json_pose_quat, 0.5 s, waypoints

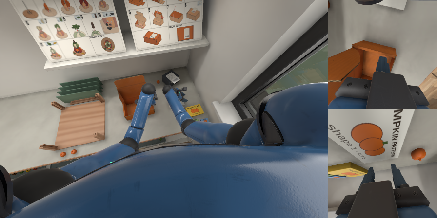R 540 -305 39, 1 -69 -72, 100 1 0, 50. L 507 -16 117, 18 1 -98, -98 -6 -18, 0. Base. Camera 91 -15 830, 44 -11 -89, -23 -97 0
{"right": {"position": [0.540, -0.305, 0.039], "rotation": [0.265, 0.652, 0.660, -0.263], "gripper": 0.050}, "left": {"position": [0.507, -0.016, 0.117], "rotation": [0.065, -0.724, 0.684, -0.060], "gripper": 0.000}, "base": [0.000, 0.000, 0.000]}

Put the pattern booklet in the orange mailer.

{"right": {"position": [0.538, -0.315, 0.046], "rotation": [0.114, 0.695, 0.707, -0.064], "gripper": 0.002}, "left": {"position": [0.524, -0.112, 0.073], "rotation": [0.065, -0.728, 0.680, -0.062]}}
